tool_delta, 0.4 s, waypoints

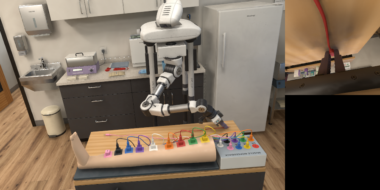R 444 835 1248, 68 74 4, -5 0 100, 11. Base. Camera 1712, -4 42 91, 100 9 0

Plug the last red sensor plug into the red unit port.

R457495454501513483489
